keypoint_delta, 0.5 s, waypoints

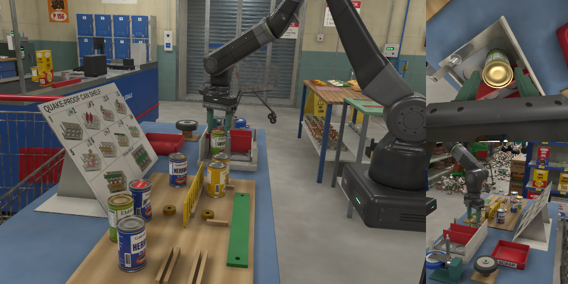R 30 299 1125, 0 100 1, -82 0 57, 59. Base. Camera 419, 1 29 96, 100 -4 0

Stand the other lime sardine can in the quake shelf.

R462447411508500493489500506 B500500500
